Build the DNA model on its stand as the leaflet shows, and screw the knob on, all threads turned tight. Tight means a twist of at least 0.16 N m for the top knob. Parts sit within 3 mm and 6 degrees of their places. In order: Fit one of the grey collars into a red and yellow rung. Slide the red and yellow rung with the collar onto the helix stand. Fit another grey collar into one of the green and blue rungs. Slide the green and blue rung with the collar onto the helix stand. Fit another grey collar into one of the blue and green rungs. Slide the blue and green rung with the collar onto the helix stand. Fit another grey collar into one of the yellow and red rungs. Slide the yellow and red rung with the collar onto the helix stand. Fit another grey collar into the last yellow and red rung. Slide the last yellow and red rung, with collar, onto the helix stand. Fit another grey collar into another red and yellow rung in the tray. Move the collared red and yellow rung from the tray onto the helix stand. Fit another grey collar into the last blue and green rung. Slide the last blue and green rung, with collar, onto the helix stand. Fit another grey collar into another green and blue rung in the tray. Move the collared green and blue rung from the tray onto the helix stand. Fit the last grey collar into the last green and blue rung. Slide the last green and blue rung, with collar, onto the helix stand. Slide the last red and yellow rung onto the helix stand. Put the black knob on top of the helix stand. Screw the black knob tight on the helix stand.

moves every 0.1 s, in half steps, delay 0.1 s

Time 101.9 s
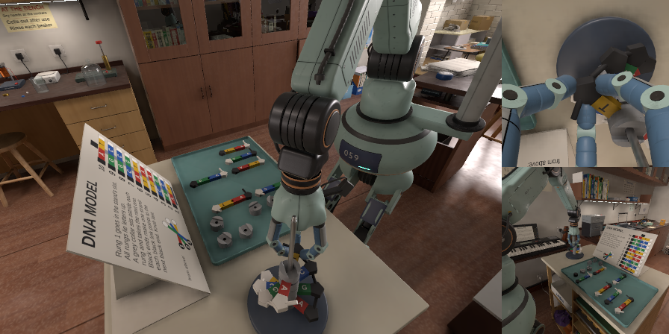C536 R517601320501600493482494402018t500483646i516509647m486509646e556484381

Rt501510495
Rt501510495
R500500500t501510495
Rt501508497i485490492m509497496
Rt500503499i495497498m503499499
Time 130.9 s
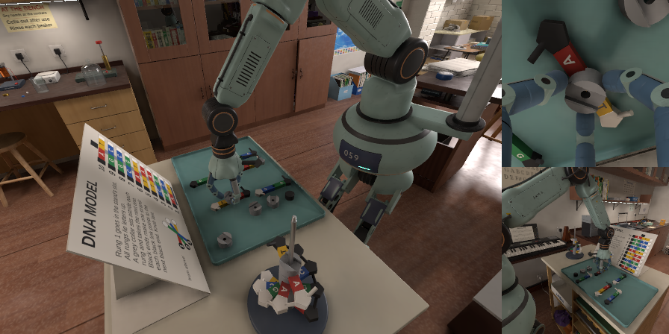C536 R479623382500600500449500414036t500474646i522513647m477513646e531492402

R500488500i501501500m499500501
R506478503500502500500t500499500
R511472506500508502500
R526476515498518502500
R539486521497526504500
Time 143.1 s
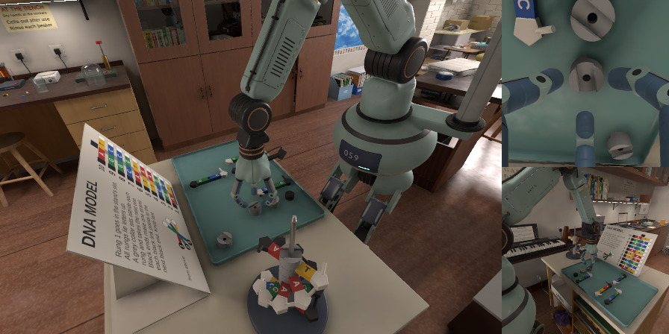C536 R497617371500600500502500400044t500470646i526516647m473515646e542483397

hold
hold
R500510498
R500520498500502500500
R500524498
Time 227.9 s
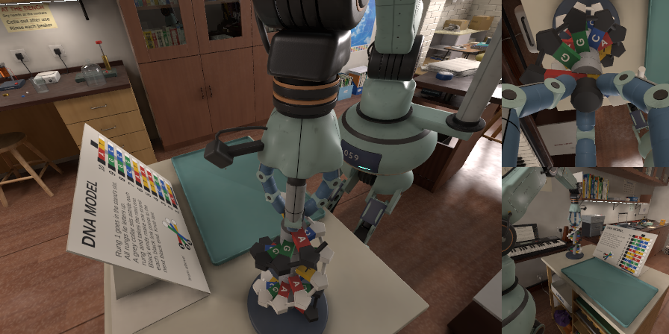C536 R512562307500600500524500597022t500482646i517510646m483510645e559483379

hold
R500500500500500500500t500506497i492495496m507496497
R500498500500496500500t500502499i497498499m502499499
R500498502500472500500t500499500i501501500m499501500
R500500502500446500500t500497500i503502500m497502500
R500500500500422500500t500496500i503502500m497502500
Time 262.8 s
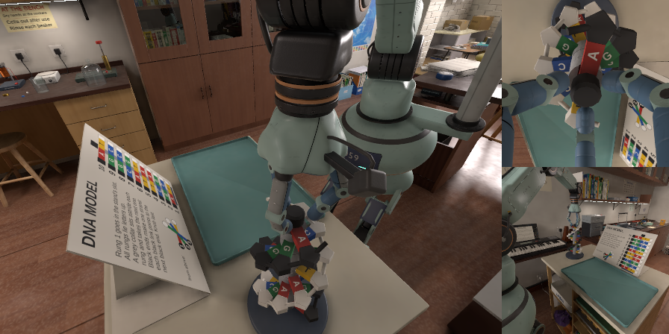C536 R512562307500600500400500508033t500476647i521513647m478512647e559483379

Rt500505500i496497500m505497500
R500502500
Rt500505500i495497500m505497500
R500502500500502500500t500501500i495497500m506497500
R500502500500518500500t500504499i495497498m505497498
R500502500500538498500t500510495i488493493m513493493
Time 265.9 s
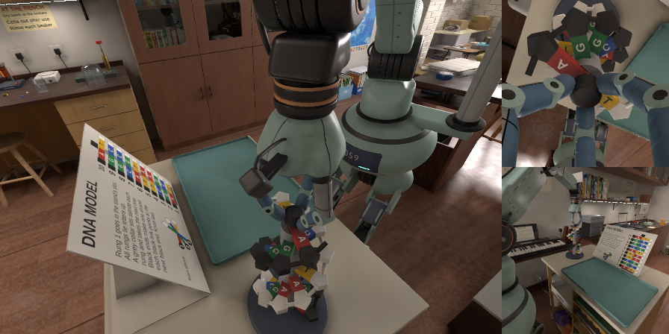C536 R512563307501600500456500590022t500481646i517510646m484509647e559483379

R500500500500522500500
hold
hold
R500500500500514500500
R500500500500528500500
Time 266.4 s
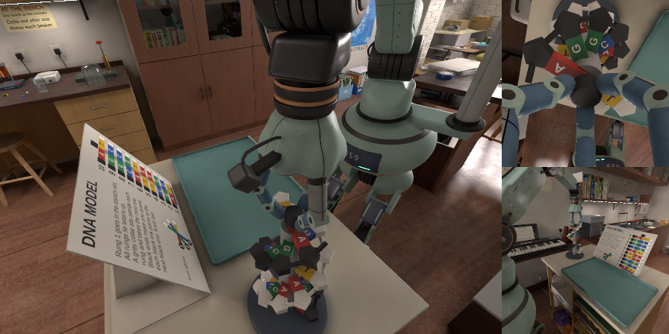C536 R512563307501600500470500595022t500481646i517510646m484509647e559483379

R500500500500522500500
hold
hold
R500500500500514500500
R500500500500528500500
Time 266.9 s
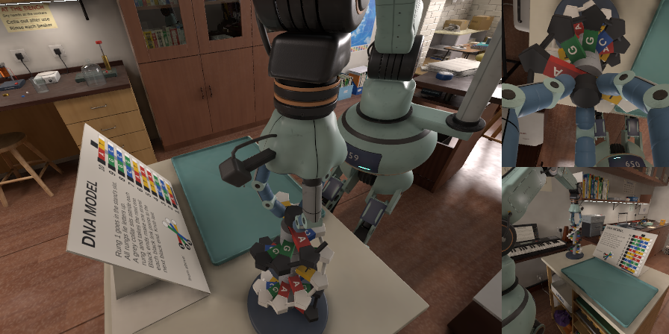C536 R512563307500600500483500599022t500481646i517510646m484509647e559483379

R500500500500522500500
hold
hold
R500500500500516500500
R500500500500528500500
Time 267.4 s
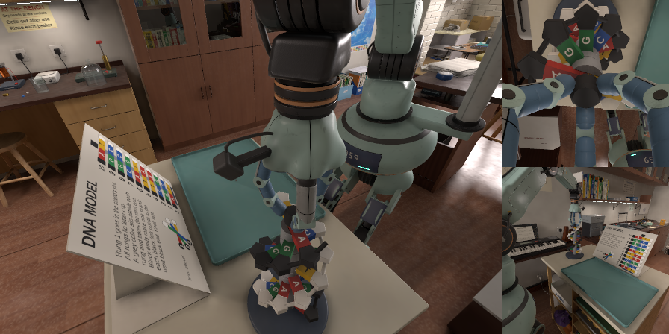C536 R512563307500600500497500600022t500481646i517510646m484509647e559483379

R500500500500520500500
Ri480489489
hold
hold
R500500500500516500500
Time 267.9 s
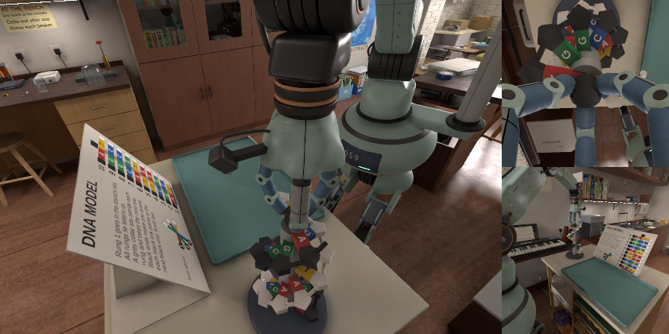C536 R512563307500600500511500599022t500481646i517510646m484509647e559483379

R500500500500528500500
R500500500500520500500
R500500500500508500500
hold
hold
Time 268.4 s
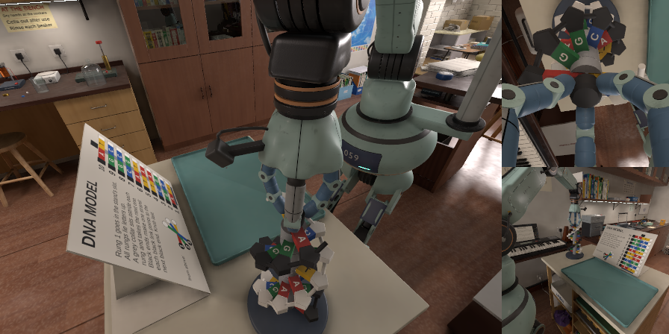C536 R512563307500600500525500597022t500481646i517509646m484509647e559483379

R500498500t500512494i484492492m515490491
R500498500500496500500t500504499i494497498m505496498
R500498500500472500500t500499500i501500500m499500500
R500498500500444500500t500497500i503501500m497501500
R500500500500420500500t500496499i504502499m497502499
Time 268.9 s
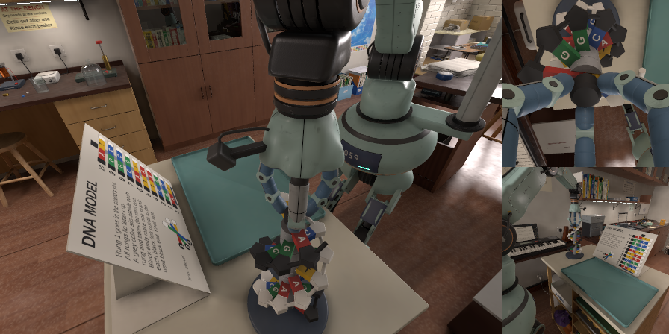C536 R512562307500600500510500599025t500479647i518511647m482510647e559483379

R500500500500400500500
R500500500500392500500t500498500m497502500
R500498500500390500500i501501500
R500498500500392500500t500499501i500500501
R500500502500394500500i500500501
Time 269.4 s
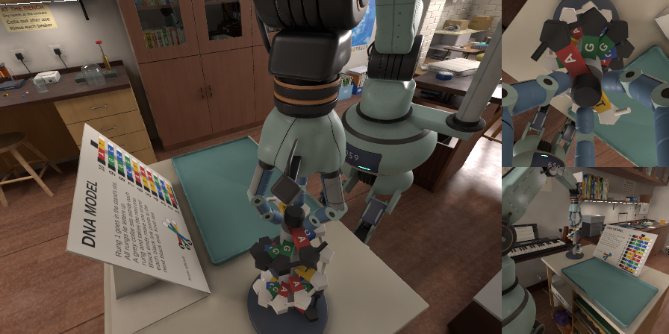C536 R512562307500600500424500565032t500476646i522512646m479512647e559483379

R500500502500410500500m500501500
R500500500500430500500
R500500500500462500500
R500500500500486500500
hold
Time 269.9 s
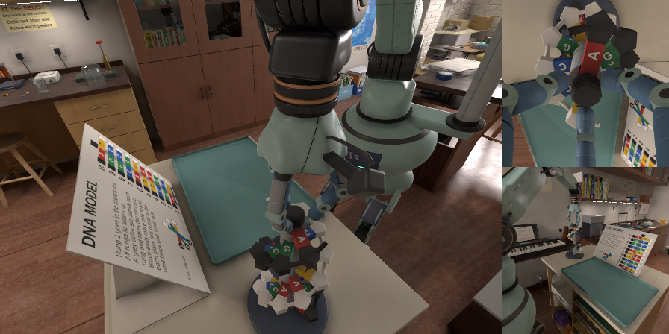C536 R512562307500600500400500508033t500475647i522512647m479513647e559483379

hold
Rt500506500i495497500m504497500
R500502500
R500504500t500506500i495497500m504497500
R500504500500504500500t500501500i499500500m505497500
R500502500500520500500t500504498i495498498m504498498
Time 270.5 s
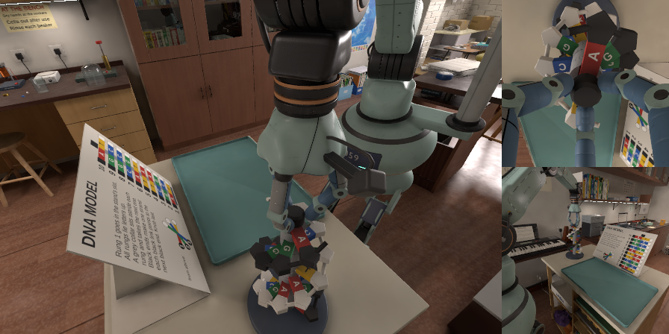C536 R512562307500600500400500508025t500480647i518510647m482510647e559483379

R500502500500538500500t500510495i487493493m511494494
R500500500500554500500t500516493i480489489m517490490
R500500500500566500500t500512495i484491492m513491493
R500500500500560500500
R500500500500546500500t500512494i483491491m514491492
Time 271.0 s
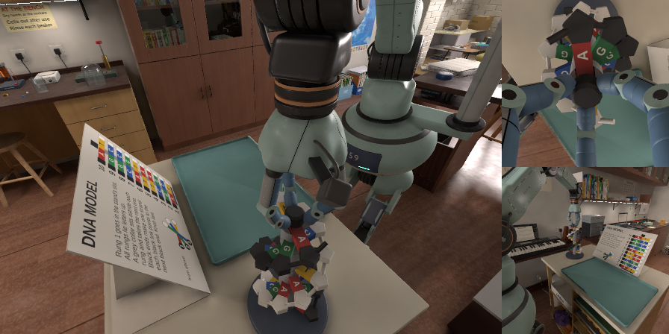C536 R512563307500600500411500546022t500482646i518510646m484510646e559483379

R500500500500526500500t500511495i484492492m513491493
hold
R500500500500502502500
hold
R500500500500500500500
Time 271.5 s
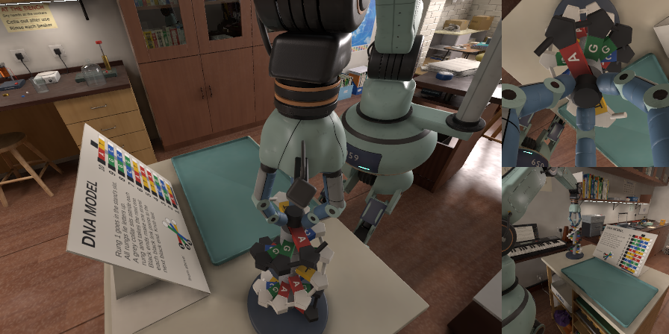C536 R512563307500600500423500564022t500482646i517510646m484510646e559483379

R500500500500502500500
R500500500500514500500
R500500500500526500500
R500500500500520500500
R500500500500508500500
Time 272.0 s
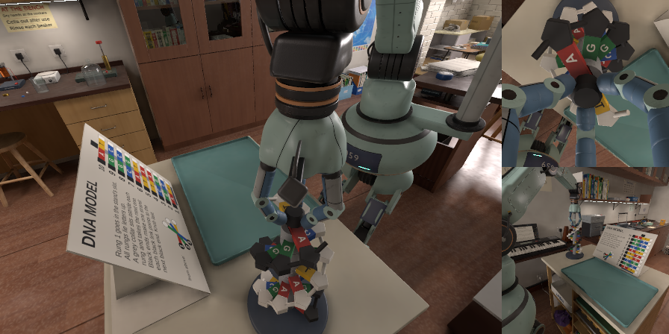C536 R512563307500600500431500572022t500482646i517510646m484510646e559483379

hold
hold
R500500500500516500500
R500500500500528500500
R500500500500522500500
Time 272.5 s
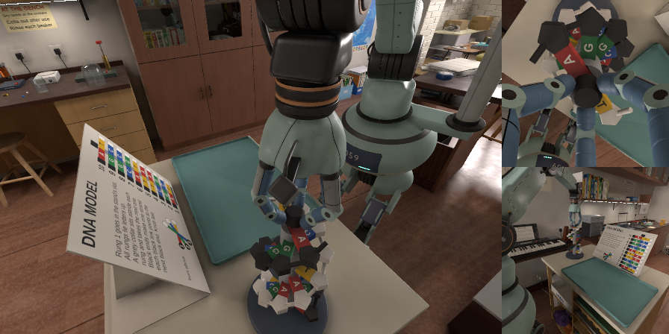C536 R512563307500600500437500577022t500482646i517510646m484510646e559483379

hold
hold
R500500500500514500500
R500500500500528500500
R500500500500522500500
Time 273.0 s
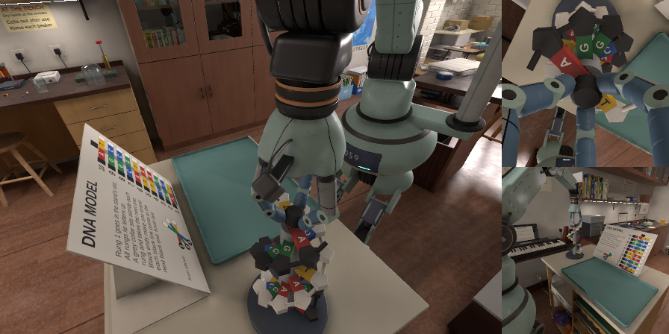C536 R512563307500600500446500584022t500482646i517510646m484510646e559483379

Rm512490493
hold
hold
R500500500500516500500
R500500500500528500500
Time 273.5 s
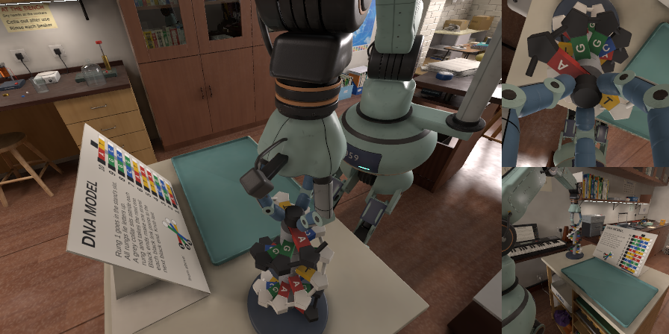C536 R512563307500600500456500590022t500482646i517510646m483509646e559483379

R500500500500520500500
hold
hold
R500500500500516500500
R500500500500528500500
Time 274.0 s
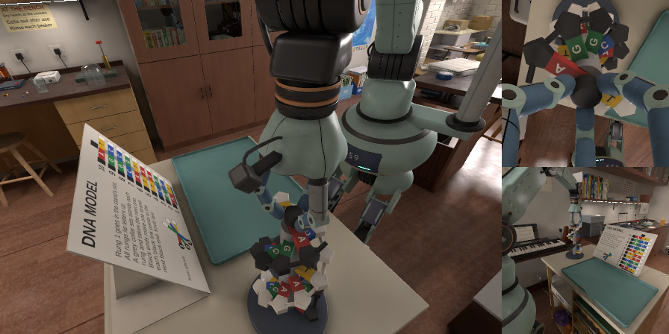C536 R512563307500600500469500595022t500482646i517510646m483509646e559483379

R500500500500520500500
hold
hold
R500500500500516500500
R500500500500530500500
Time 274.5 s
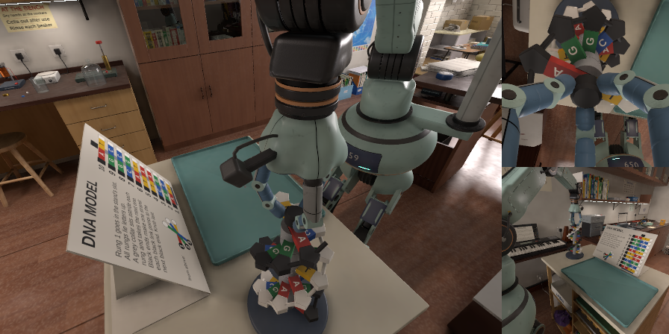C536 R512563307500600500483500598022t500482646i517510646m483509646e559483379

R500500500500522500500
hold
hold
R500500500500516500500
R500500500500528500500
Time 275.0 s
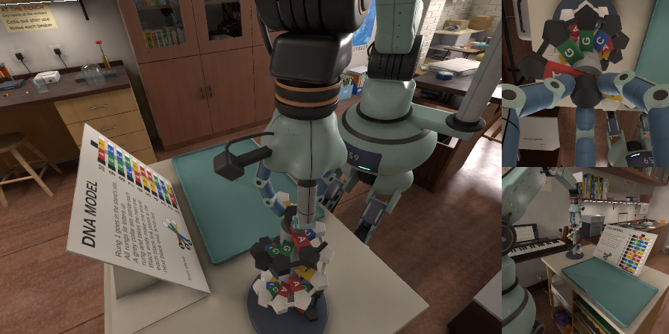C536 R512563307500600500497500600022t500482646i517510646m483509646e559483379

R500500500500520500500
hold
hold
R500500500500516500500
R500500500500528500500
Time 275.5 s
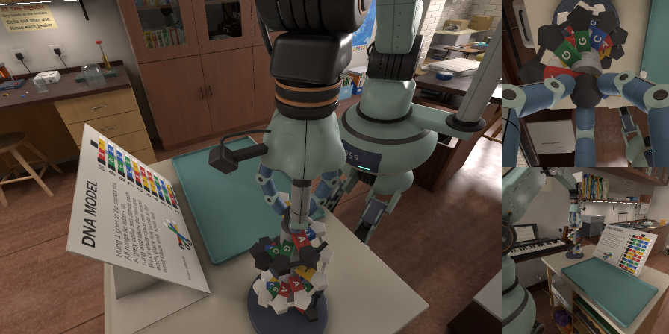C536 R512563307500600500511500599022t500482646i517510646m483509646e559483379

R500500500500520500500i485491492m513492493
hold
R500500500500502500500
hold
hold
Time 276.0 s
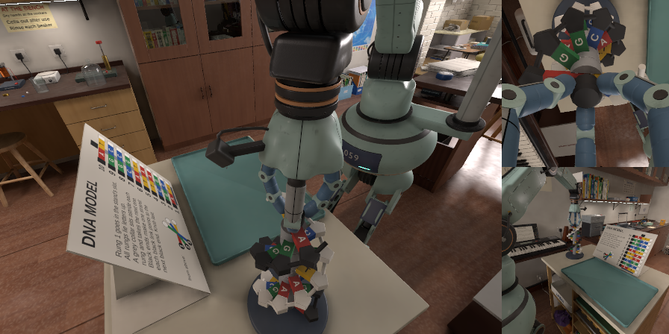C536 R512563307500600500524500597022t500482646i517510646m483510646e559483379

R500498500t500509496i488493494m510493495
R500498500500496500500t500503499i496498499m503498499
R500498500500472500500t500499500i501501500m499501500
R500498500500444500500t500497500i503501500m497502500
R500500500500418500500t500496500i504502500m497502500
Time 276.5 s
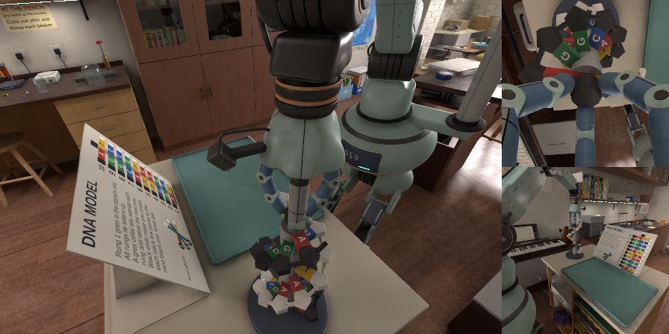C536 R512563307500600500510500600025t500480647i518511647m482510647e559483379

R500500502500400500500
R500500502500392500500t500497500i502501500
R500498500502392500500
R500498500502392500500m499500500
R500500500500396500500
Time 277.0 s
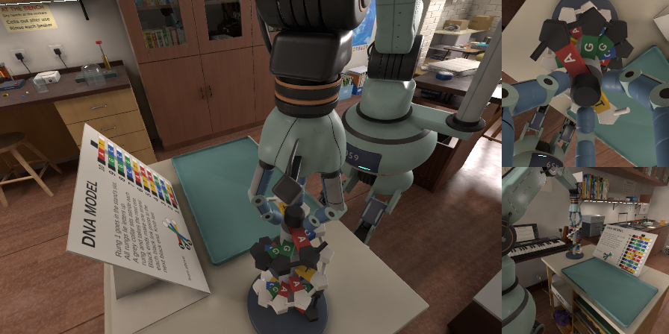C536 R512562307500600500424500566033t500476647i522512647m479512647e559483379

R500500500500408500500
R500498500500430500500
R500500500500462500500
hold
hold
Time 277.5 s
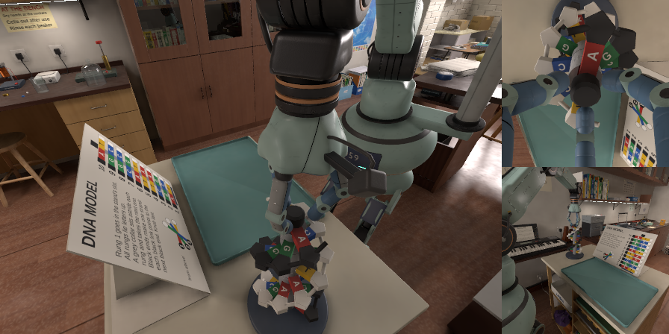C536 R512562307500600500400500508033t500476647i522512647m479512647e559483379

R500500500500500500500
hold
Rt500505500i495498500m504498500
hold
R500502500t500505500i495497500m504498500
Rt500503500i495497500m505497500
R500504500500504500500t500503498i496498498m503498498
R500502500500518498500t500509496i488493494m511494494
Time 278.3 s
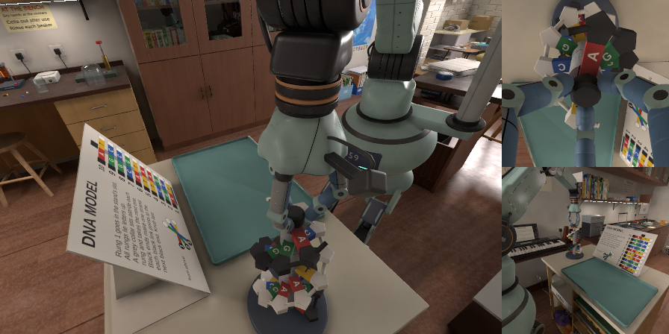C536 R512562307500600500400500508025t500480647i518510647m482510647e559483379

R500502500500536498500t500515493i482489489m518490490
R500500500500556500500t500516492i479488487m520488488
R500500500500566500500i480489488m519488489
R500500500500562500500i479490488
R500500500500548500500t500515493
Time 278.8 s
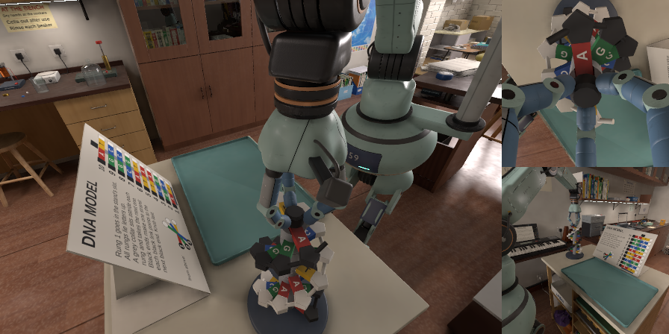C536 R512563307500600500408500540022t500481646i517509646m484510646e559483379

R500500500500526500500
hold
hold
R500500500500516500500
R500500500500528500500
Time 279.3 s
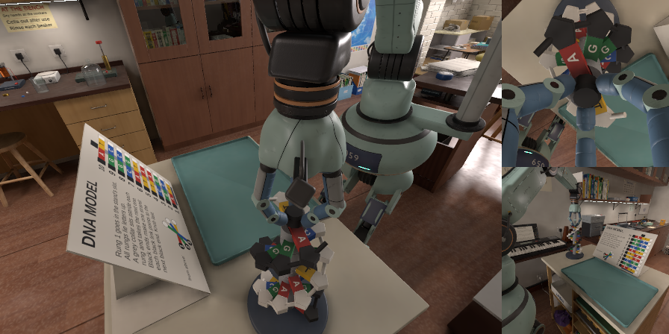C536 R512563307500600500423500564022t500482646i517509646m484510646e559483379

R500500500500520500500
R500500500500508500500
Ri479491488m518487489
hold
R500500500500502500500
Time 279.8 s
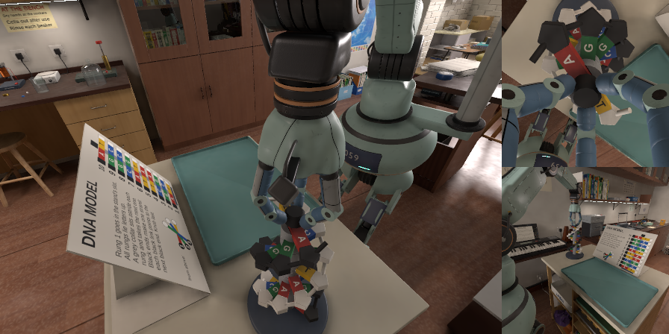C536 R512563307500600500433500575022t500482646i517509646m484510646e559483379

R500500500500516500500
R500500500500528500500
R500500500500520500500
R500500500500508500500m517486489
hold
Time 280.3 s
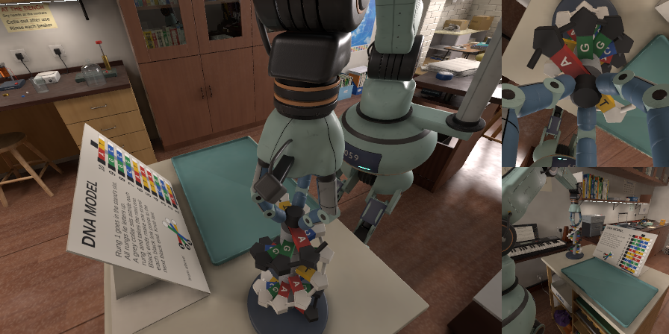C536 R512563307500600500443500582022t500482646i517509646m484511646e559483379

hold
R500500500500516500500
R500500500500528500500
R500500500500520500500i478492488m516484489
R500500500500508500500
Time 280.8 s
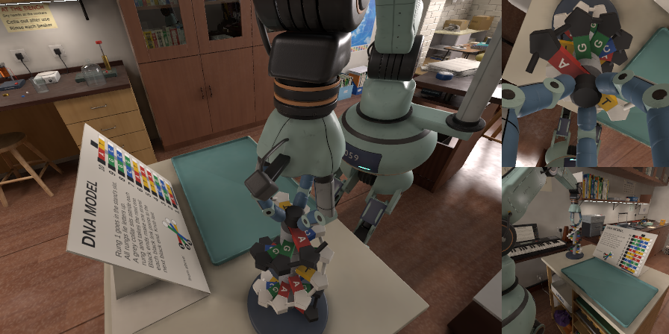C536 R512563307500600500453500588022t500481646i517509646m485511646e559483379

hold
hold
R500500500500516500500
R500500500500530500500
R500500500500524500500i477494488m515483489
